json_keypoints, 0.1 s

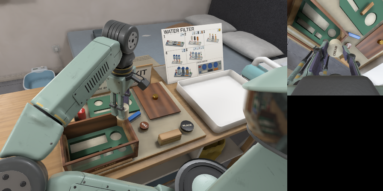R 575 -20 1030, 1 -1 -100, 48 -88 1, 42. Base. Camera 201 199 1458, 59 -48 -65, -59 -81 6
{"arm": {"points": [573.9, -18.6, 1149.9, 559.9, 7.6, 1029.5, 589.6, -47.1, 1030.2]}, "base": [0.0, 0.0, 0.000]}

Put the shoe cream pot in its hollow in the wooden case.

{"arm": {"points": [582.9, 2.3, 1117.9, 568.6, 25.3, 997.8, 597.7, -21.2, 998.0]}, "base": [-0.1, 0.1, 0.000]}
